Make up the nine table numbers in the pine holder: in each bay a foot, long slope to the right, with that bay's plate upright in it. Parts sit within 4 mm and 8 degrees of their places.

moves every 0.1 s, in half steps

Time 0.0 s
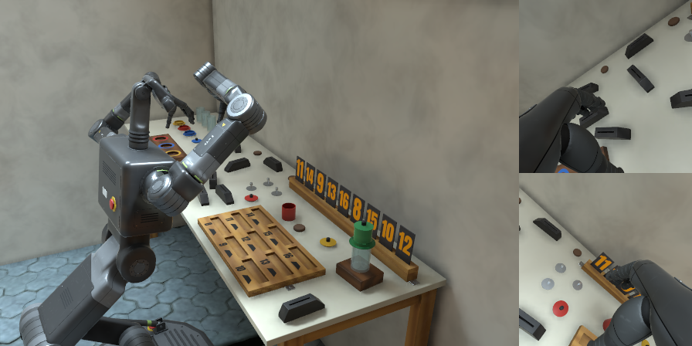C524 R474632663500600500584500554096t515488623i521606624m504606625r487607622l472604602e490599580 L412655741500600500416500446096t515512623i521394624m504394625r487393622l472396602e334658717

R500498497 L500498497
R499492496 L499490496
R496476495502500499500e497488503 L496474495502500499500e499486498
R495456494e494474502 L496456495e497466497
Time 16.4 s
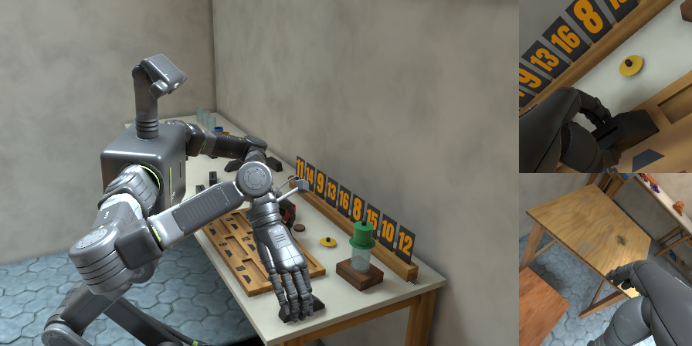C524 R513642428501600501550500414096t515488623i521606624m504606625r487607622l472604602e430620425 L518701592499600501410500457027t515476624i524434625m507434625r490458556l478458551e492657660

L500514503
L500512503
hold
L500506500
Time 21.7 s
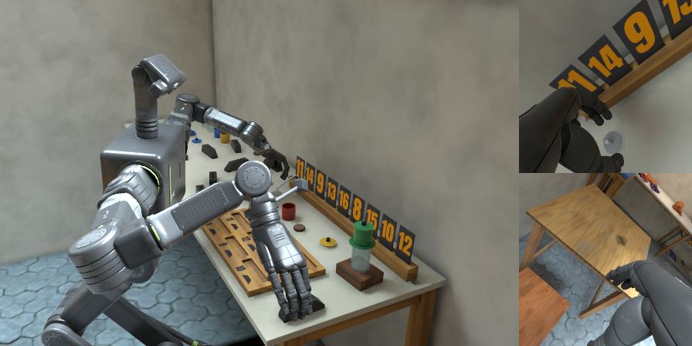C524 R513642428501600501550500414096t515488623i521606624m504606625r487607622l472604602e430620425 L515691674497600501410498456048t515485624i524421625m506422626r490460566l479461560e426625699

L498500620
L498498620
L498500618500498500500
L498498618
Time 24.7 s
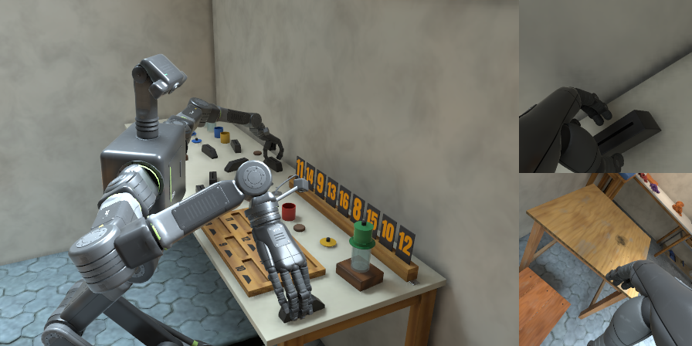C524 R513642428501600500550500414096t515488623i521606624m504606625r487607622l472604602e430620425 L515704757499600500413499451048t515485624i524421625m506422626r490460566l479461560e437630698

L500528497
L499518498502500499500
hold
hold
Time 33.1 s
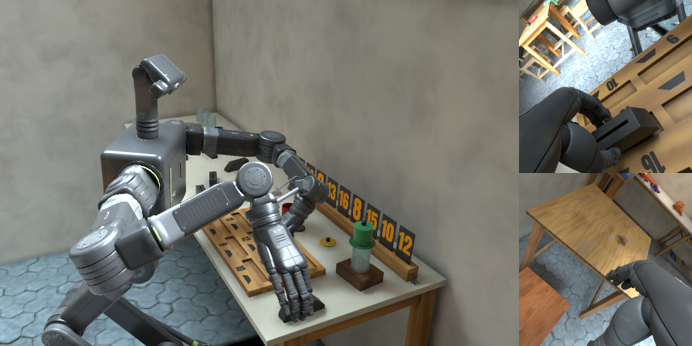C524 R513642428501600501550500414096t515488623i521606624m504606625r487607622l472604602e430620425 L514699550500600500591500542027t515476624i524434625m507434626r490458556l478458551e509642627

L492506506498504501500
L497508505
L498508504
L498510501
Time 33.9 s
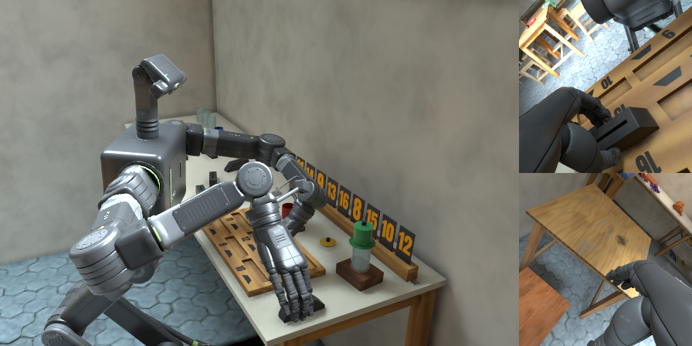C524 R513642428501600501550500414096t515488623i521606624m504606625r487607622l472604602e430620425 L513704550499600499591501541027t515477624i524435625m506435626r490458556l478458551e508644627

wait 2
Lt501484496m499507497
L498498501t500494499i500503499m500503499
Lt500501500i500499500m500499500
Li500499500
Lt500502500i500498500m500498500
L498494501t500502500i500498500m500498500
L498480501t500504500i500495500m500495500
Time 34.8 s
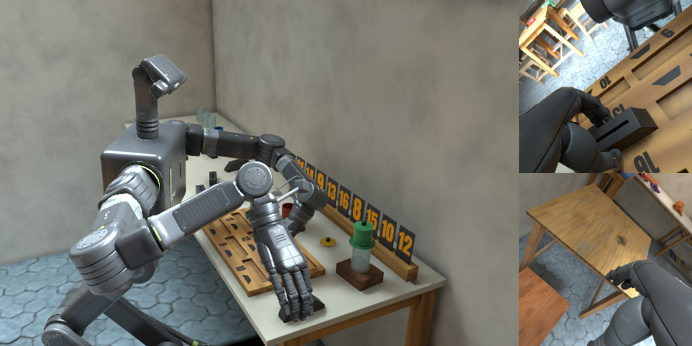C524 R513642428501600501550500414096t515488623i521606624m504606625r487607622l472604602e430620425 L513704550499600499591501541032t515479624i524432625m506432626r490457556l478458551e508645627

L498462501500498500500t500508500i500490500m500489500r500500503l500501501e504476502
L502448493500490500500t500505500r500502506l500502505e504468505
L504444483500480500500r500501504l500501504e504470502
L508456472500470500500r500502506l501501506e503480497
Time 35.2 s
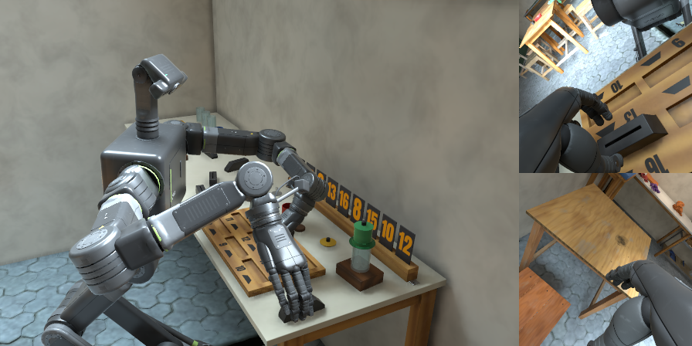C524 R513642428501600501550500414096t515488623i521606624m504606625r487607622l472604602e430620425 L514695548500600499588501547048t515485624i524422625m506422626r490458561l478460554e509640627

L508472467498462501500e503488495
L509484461498460501500r500502503l501501504e502492493
L509488461500460500500r500500502l500500502
L510492460500462500500l500500501
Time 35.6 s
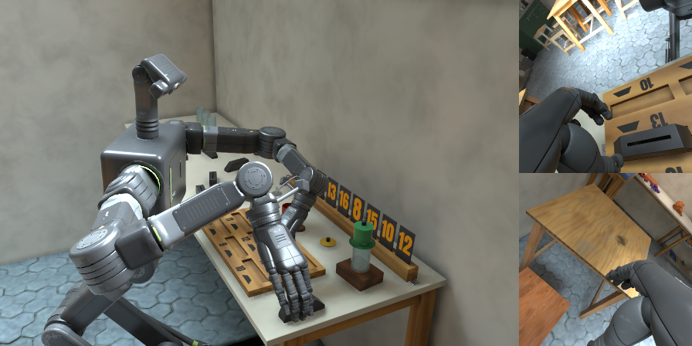C524 R513642428501600501550500414096t515488623i521606624m504606625r487607622l472604602e430620425 L516691542499600499575501566049t515485624i524422625m506421626r490460565l479461559e509637627

L510494460499462498500
L510496460499460498500
L512496461500460500500
L512496461500460500500e503482485
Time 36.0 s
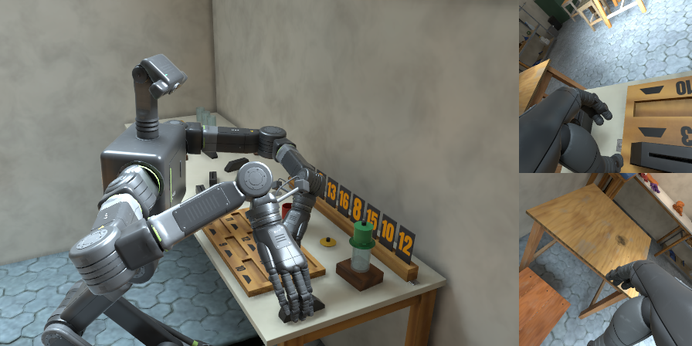C524 R513642428501600501550500414096t515488623i521606624m504606625r487607622l472604602e430620425 L518690532499600499551501586049t515485624i524422625m506421626r490459566l479461559e510636624

L512498461499460498500e504478480
L510498460499462498500
L510498460500460500500
L510496460500460500500
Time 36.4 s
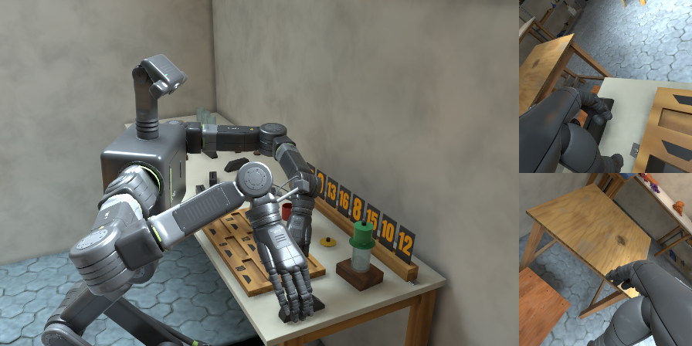C524 R513642428501600501550500414096t515488623i521606624m504606625r487607622l472604602e430620425 L521691524499600500526501597049t515485624i524422625m506421626r490459566l479461559e510632621

L510496460499460498500
L510500460499462498500
L510498460500462500500e499466459
L510500460500460500500
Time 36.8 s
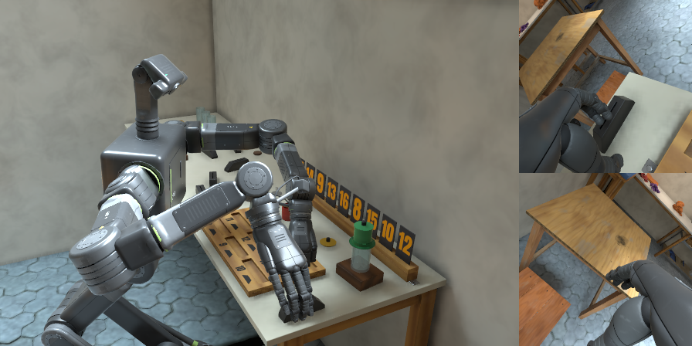C524 R513642428501600501550500414096t515488623i521606624m504606625r487607622l472604602e430620425 L524691515499600500499500600049t515485624i524422625m506421626r490459566l479461559e510627614

L512500461500460500500
L510504462500460500500
L512504461500460500500e491480447
L509510461500462497500e492502451
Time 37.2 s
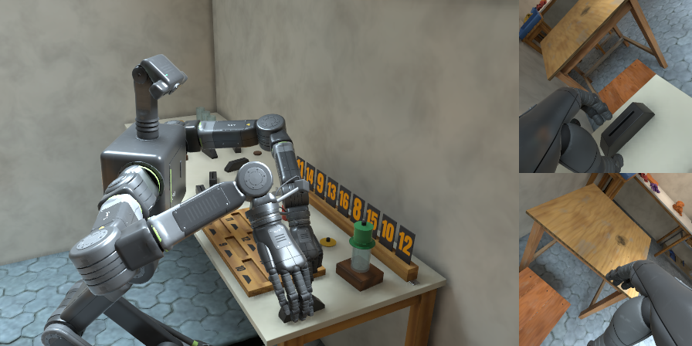C524 R513642428501600501550500414096t515488623i521606624m504606625r487607622l472604602e430620425 L526692507499600500472500596049t515485624i524422625m506421626r490459566l479461559e509621605

L509514464499464498500e494522456
L505524475500474500500e496536467
L504528486500484500500e497544481
L500524497
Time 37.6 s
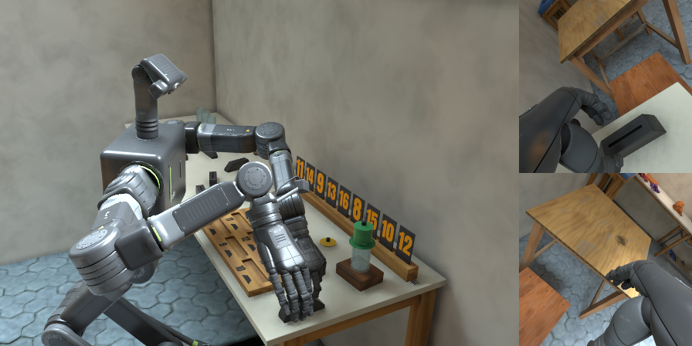C524 R513642428501600501550500414096t515488623i521606624m504606625r487607622l472604602e430620425 L528697501500600500454500589049t515485624i524422625m506421626r490459566l479461559e508627599

hold
hold
hold
hold
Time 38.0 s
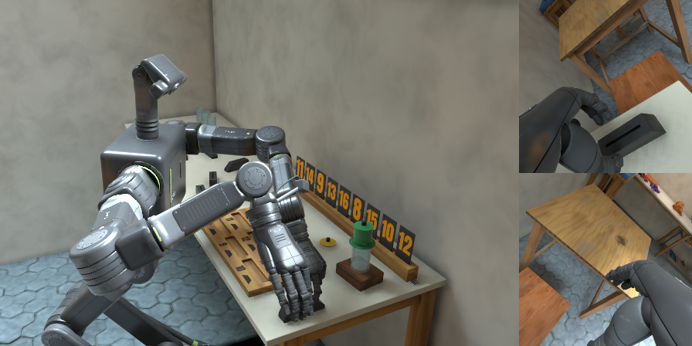C524 R513642428501600501550500414096t515488623i521606624m504606625r487607622l472604602e430620425 L528698501500600500453500588049t515485624i524422625m506421626r490459566l479461559e508629599

L496510501e499522498
L496526501e499544498
L496544501e496560498
L498548501e493560498
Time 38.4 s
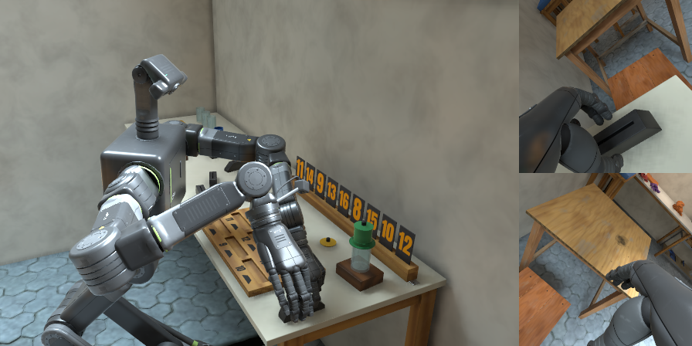C524 R513642428501600501550500414096t515488623i521606624m504606625r487607622l472604602e430620425 L528704500500600500453500589049t515485624i524422625m506421626r490459566l479461559e508636599

L498530501e495540497
hold
L497498503
hold
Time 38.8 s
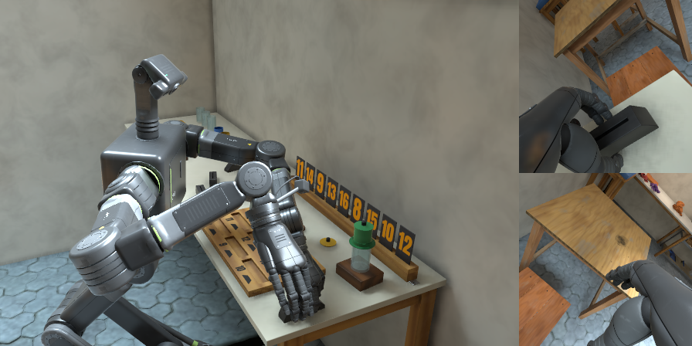C524 R513642428501600501550500414096t515488623i521606624m504606625r487607622l472604602e430620425 L527707500500600500453500589049t515485624i524422625m506421626r490459566l479461559e507641599

hold
L500498503t500495500i500505500m500506500
hold
Lt500495500i500505500m500506500
Lt500496500i499505500m500506500
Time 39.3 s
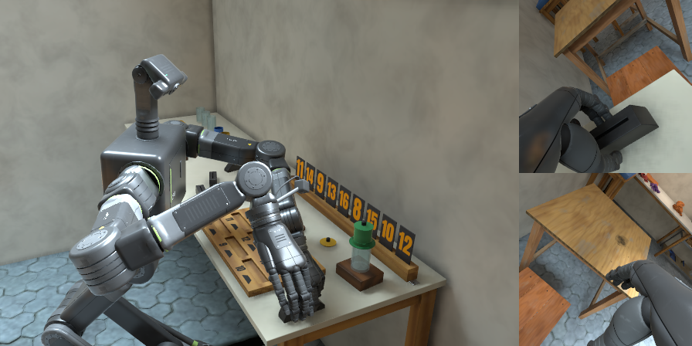C524 R513642428501600501550500414096t515488623i521606624m504606625r487607622l472604602e430620425 L528707501500600500453500588039t515481624i524427625m506427626r490459566l479461559e507641599

Lt500496500i500505500m500506500
Lt500496500i500505500m500506500
Lt500496500i500505500m500506499
Lt500499500i500505500m500501499
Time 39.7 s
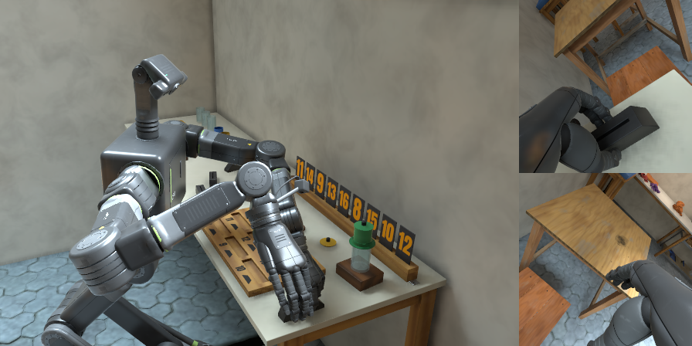C524 R513642428501600501550500414096t515488623i521606624m504606625r487607622l472604602e430620425 L528707501500600500453500588030t515477624i524432625m506433626r490459566l479461559e507641599

Li500501500m500501499
Lt501492498i499502499m500504498r500500499
Lt501485497i499505498m500507498r500500497l500500497
Lt502481495i499508497m499509497
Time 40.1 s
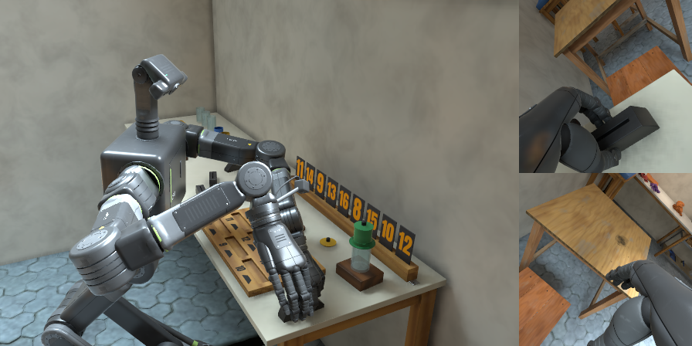C524 R513642428501600501550500414096t515488623i521606624m504606625r487607622l472604602e430620425 L528707501500600500453500588028t515476624i524433625m507433625r490459565l479461559e507641599

L498488501t501483496i499508498r500500497l501500497
L498470501t501483496i499508498m499509497r500500497l501499498e500504503
L498448504500504500500l501499498e501508510
L499430511500514500500r500500497l500500498e501506517
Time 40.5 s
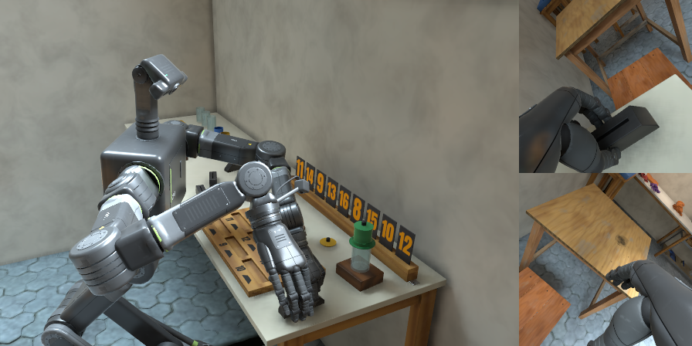C524 R513642428501600501550500414096t515488623i521606624m504606625r487607622l472604602e430620425 L528702501500600500454500589027t515476624i524434625m506434625r490460561l479460555e508642600

L500428521500524500500r500500497l500500498
L500440531500532500500
L501460541500538500500r499499497l500499498
L501472547498540501500
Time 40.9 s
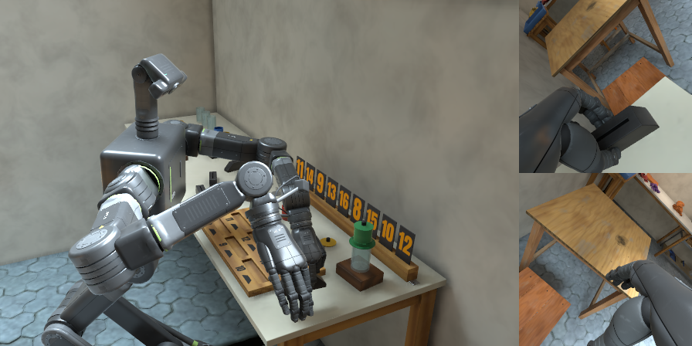C524 R513642428501600501550500414096t515488623i521606624m504606625r487607622l472604602e430620425 L528691506500600500473500596027t515476624i524434625m506434625r490459558l479460553e509640607

L502480551498540501500
L503486553500540500500r500499499l500499499
L503490556500540500500
L503494556500540500500
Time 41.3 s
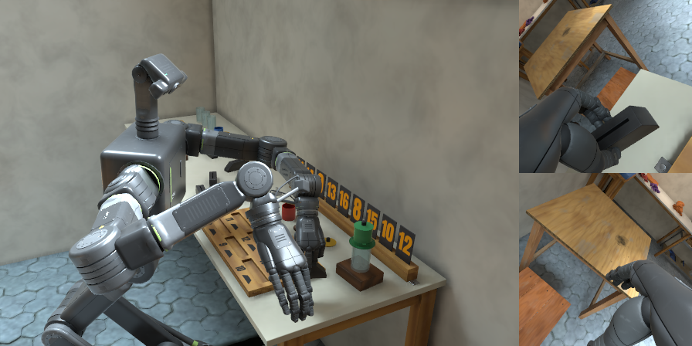C524 R513642428501600501550500414096t515488623i521606624m504606625r487607622l472604602e430620425 L529688516500600500501500600027t515476624i524434625m506434625r490458556l478458551e509642615

L503496556500540500500
L503498556500540500500
L503498556500540500500
L503498556500540500500e500500516
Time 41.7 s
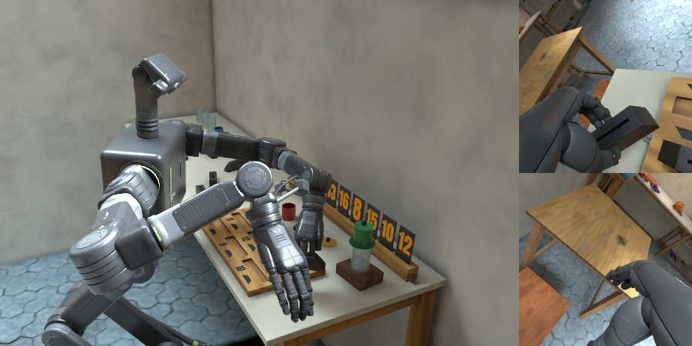C524 R513642428501600501550500414096t515488623i521606624m504606625r487607622l472604602e430620425 L529688527500600500529501596027t515476624i524434625m506434625r490458556l478458551e509644621

L503498556500540500500
L503498556502540499500
L503498556502540499500
L503498556500540500500
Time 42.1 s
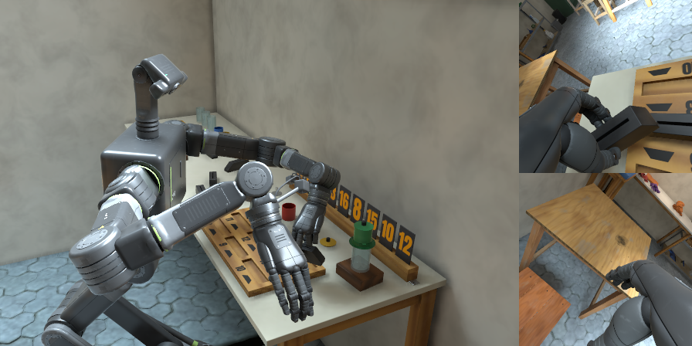C524 R513642428501600501550500414096t515488623i521606624m504606625r487607622l472604602e430620425 L530688538500600500554500584027t515476624i524434625m506434625r490458556l478458551e508644624

L503500556500540500500
L503504556500540500500t500483496m500508498r500499499
L501506554500540500500
L503510553500540500500e501490502
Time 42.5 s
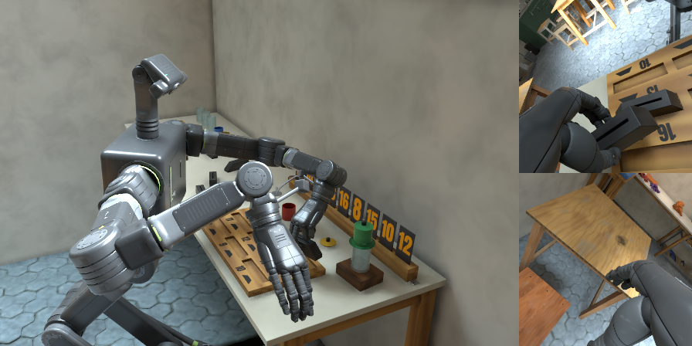C524 R513642428501600501550500414096t515488623i521606624m504606625r487607622l472604602e430620425 L531688548500600499573500568027t515476624i524434625m506434625r490458556l478458551e508645625

L502518548500538500500e503488500
L503528547502536499500
L500536534503530500500
L500540518500518500500
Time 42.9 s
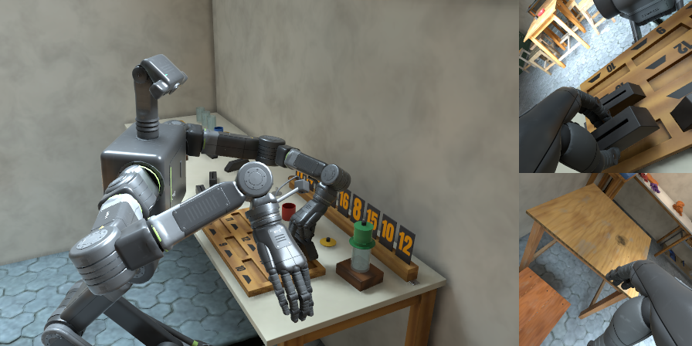C524 R513642428501600501550500414096t515488623i521606624m504606625r487607622l472604602e430620425 L532694558500600500589500545027t514476624i524434625m506434626r490457556l478458551e508645625

L498534507500508500500
L498518504
hold
hold
hold
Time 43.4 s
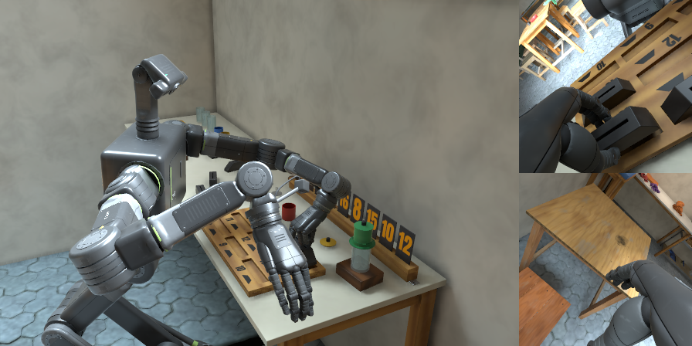C524 R513642428501600501550500414096t515488623i521606624m504606625r487607622l472604602e430620425 L532699559500600500591500542027t514476624i524434625m506434626r490457556l478458551e508647624

L500502503498500501500
L501508504495502504500
L500514503
L498516501
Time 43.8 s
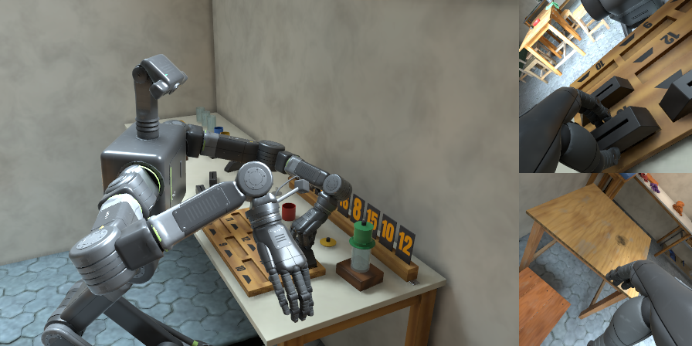C524 R513642428501600501550500414096t515488623i521606624m504606625r487607622l472604602e430620425 L532701559498600498591503541027t514476624i524434625m506434626r490457556l478458551e508648624

L498516501
L500514503
hold
L497502503499500498500
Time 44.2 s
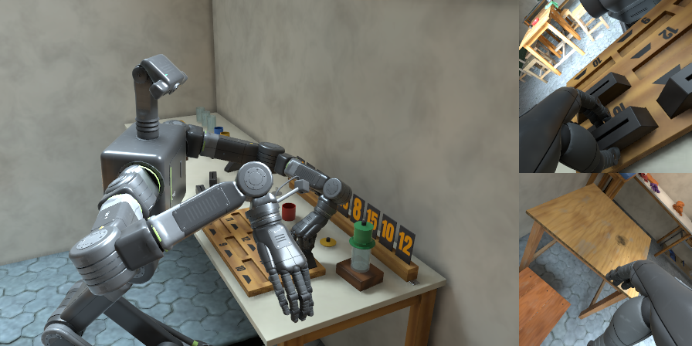C524 R513642428501600501550500414096t515488623i521606624m504606625r487607622l472604602e430620425 L532704559498600498591503541027t514476624i524434625m506434626r490457556l478458551e507650623

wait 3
Lt501491498i500504499m500505498
L498498501t499500500i500501500m500501500
Lt500501500i500499500m500499500
Lt500501500i500498500m500498500
Lt500502500i500497500m500497500
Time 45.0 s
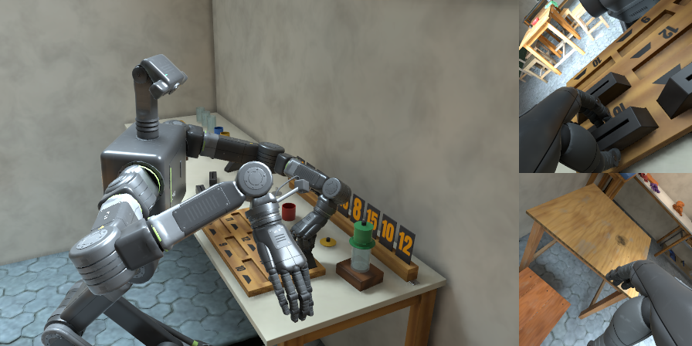C524 R513642428501600501550500414096t515488623i521606624m504606625r487607622l472604602e430620425 L532704559499600498591502541031t514478624i524432625m506432626r490457556l478458551e507650624

L500494503t500502500i500497500m500497500
L498484501t500508500i500492500m500490500r500500503l500502502
L497470503t501506500i500492500r500501503l501503503
L497454503r500502507l501502506
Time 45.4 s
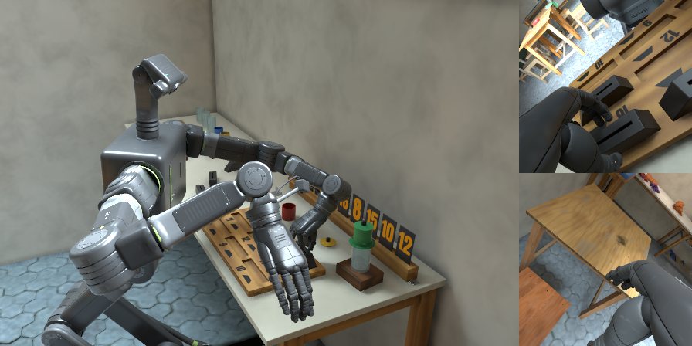C524 R513642428501600501550500414096t515488623i521606624m504606625r487607622l472604602e430620425 L532701559499600498591502541046t514484624i524424625m506422626r490458558l479461553e507649624

L498442504i500497500r500501504l500500504e507468505
L500444503l500500503
L500458503r500500502l500500502
L498478501l501501502
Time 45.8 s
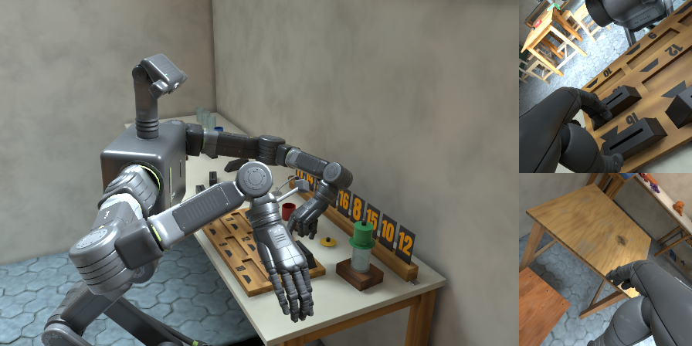C524 R513642428501600501550500414096t515488623i521606624m504606625r487607622l472604602e430620425 L532691559499600498591502541048t515485624i524422625m506421626r490459563l478461558e508644625

L498490501r500500502l500500502
Lr500500502
Lm500500499l500500501
hold
Lr500501501 B499503502
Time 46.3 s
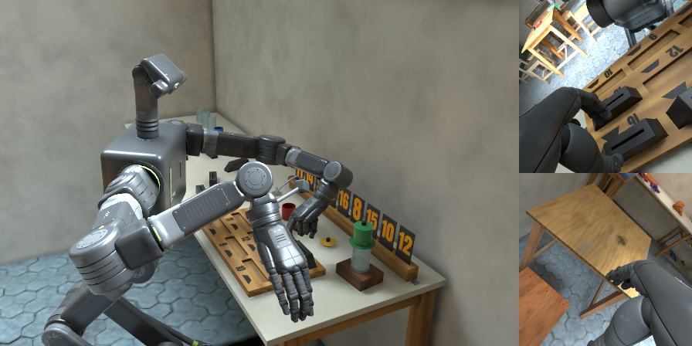C524 R513642428501600501550500414096t515488623i521606624m504606625r487607622l472604602e430620425 L532691559499600498591502541048t515485624i524422625m506422625r490459565l478461559e508643625

B496510506
B491521512
B487533519
B483544526
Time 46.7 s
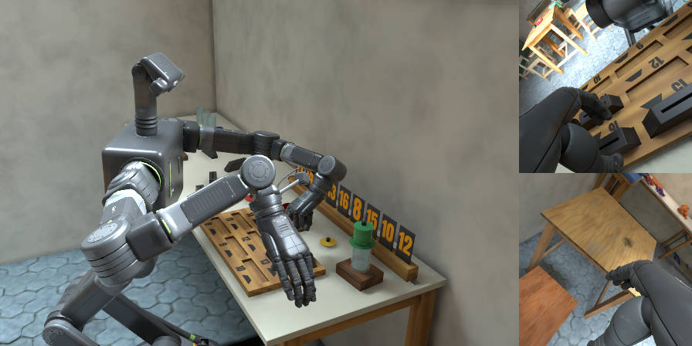C524 R515643438501600501553501415096t515488623i521606624m504606625r487607622l472604602e432620433 L530691570499600498590502544048t515485624i524422625m506421625r490460566l478461560e504643637

B479551530
B476556533
B475559535
B475560536
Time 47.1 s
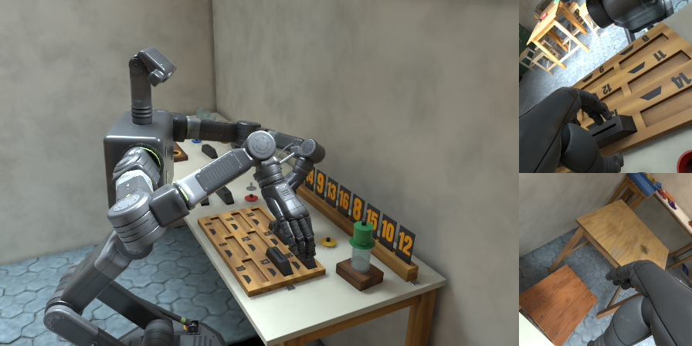C524 R518642474501600501561500421096t515488623i521606624m504606625r487607622l472604602e436620460 L520691606499600497585502553048t515485624i524422625m506421625r490460566l478461560e487643669

B476558535
B477555533
B479550529
B483543523
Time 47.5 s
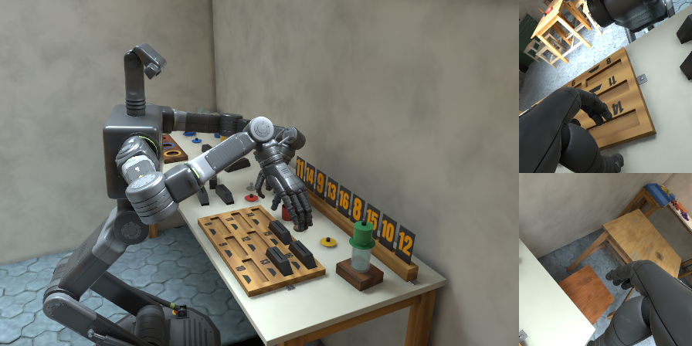C524 R520644512499600500569501428096t515488623i521606624m504606625r487607622l472604602e437620486 L507692644498600497579503561048t515485624i524422625m506421625r490460566l478461560e468643698

B488532519
B491523515
B494511508
hold
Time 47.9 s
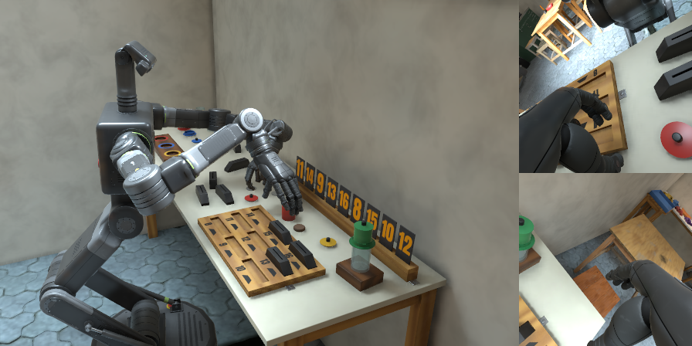C524 R514641522502600501572500430096t515488623i521606624m504606625r487607622l472604602e436620497 L498689654501600497577501564048t515485624i524422625m506421625r490460566l478461560e459643712

hold
hold
hold
hold
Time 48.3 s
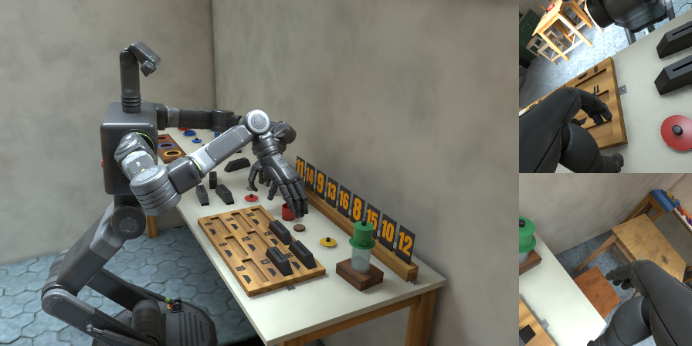C524 R517643522500600501572500430096t515488623i521606624m504606625r487607622l472604602e437620497 L500691654499600497577502564048t515485624i524422625m506421625r490460566l478461560e459643711

hold
hold
hold
hold
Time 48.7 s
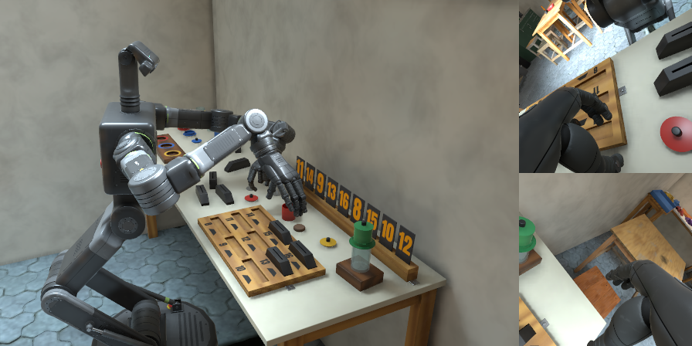C524 R517642523501600501572500430096t515488623i521606624m504606625r487607622l472604602e437620497 L500691654499600497577502564048t515485624i524422625m506421625r490460566l478461560e459643711

hold
L490498519500498500500
L483496541500494500500
L475498566500484500500
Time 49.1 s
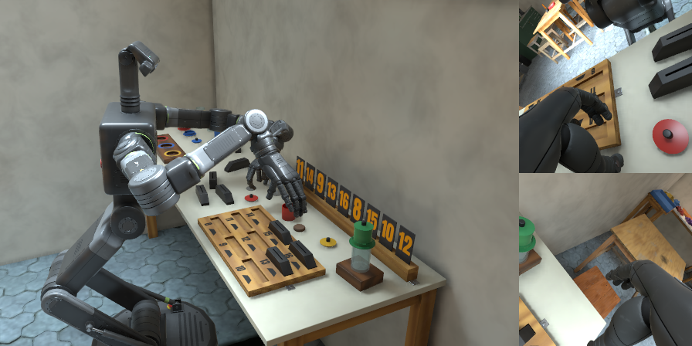C524 R517642523501600501572500430096t515488623i521606624m504606625r487607622l472604602e437620497 L498690659500600497575502566048t515485624i524422625m506421625r490460566l478461560e458644715

L468498583500474500500
L468500588500464500500e440500596
L468498583500462500500e436498589
L468498580500460500500e433498581
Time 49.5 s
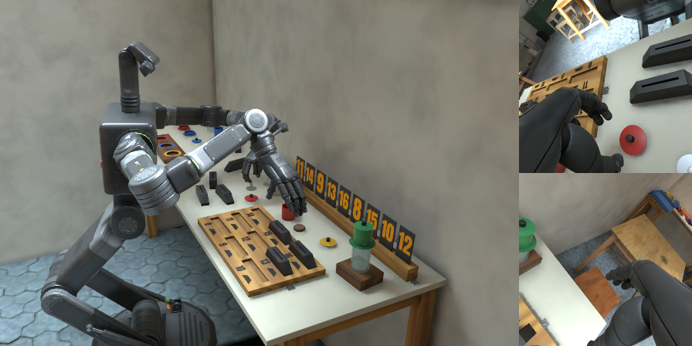C524 R517642523501600501572500430096t515488623i521606624m504606625r487607622l472604602e437620497 L492691676500600498557502582048t515485624i524422625m506421625r490460566l478461560e446644733

L468498580500458500500
L470498578500458500500
L469498581500460500500
L471498580500460500500
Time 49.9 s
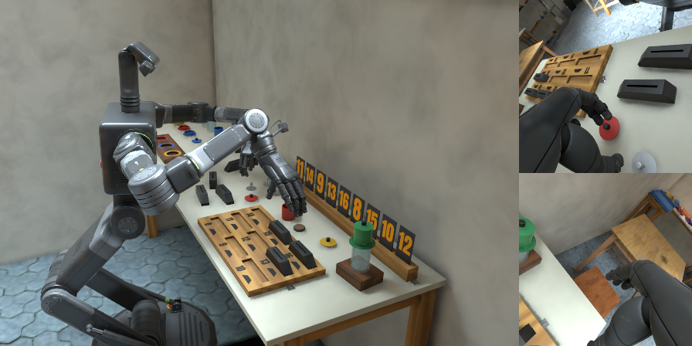C524 R517642523501600501572500430096t515488623i521606624m504606625r487607622l472604602e437620497 L487690689501600498534501594048t515485624i524422625m506421625r490460566l478461560e431644748

L469500581500458500500
L471498580500460500500
L471498580500460500500e420482539
L474498580500460500500e424476534
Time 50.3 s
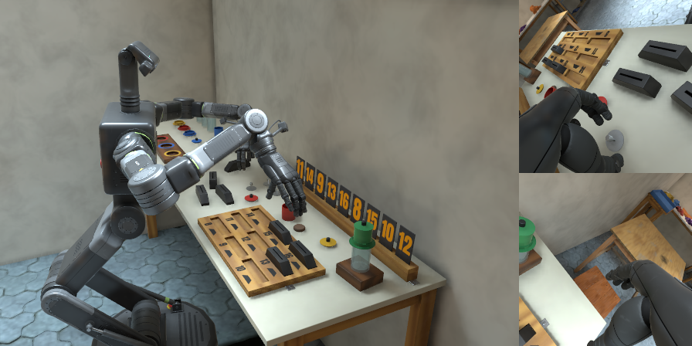C524 R517642523501600501572500430096t515488623i521606624m504606625r487607622l472604602e437620497 L481690708502600499502501600048t515485624i524422625m506421625r490460566l478461560e414642757

L475498582500460500500
L477500580498460501500
L478500582500458503500
L478500582501460502500
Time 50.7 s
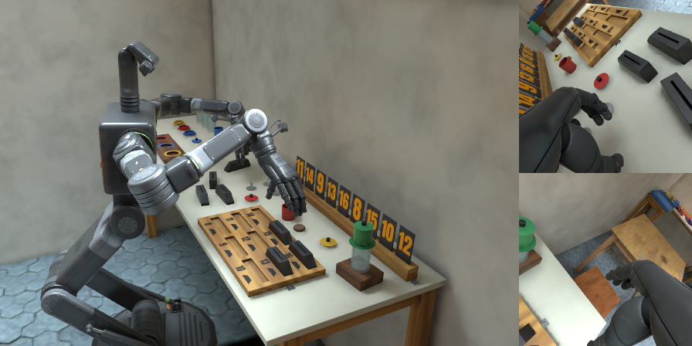C524 R516642523501600501572500430096t515488623i521606624m504606625r487607622l472604602e437620497 L476691724501600499474502596048t515485624i524422625m506421625r490460566l478461560e399639762

L481498582502460499500
L482498584500458500500
L484498582500458500500
L484498582500460500500
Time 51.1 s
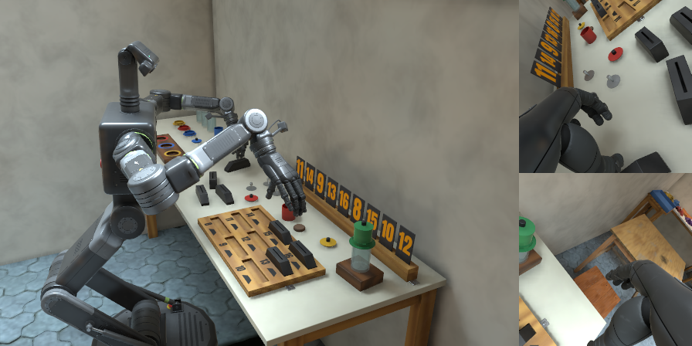C524 R516642523501600501572500430096t515488623i521606624m504606625r487607622l472604602e437620497 L472691741502600499447502585048t515485624i524422625m506421625r490460566l478461560e387635764

L486498583500460500500
L489500583501460502500
L489500583501460502500
L491498582501460502500
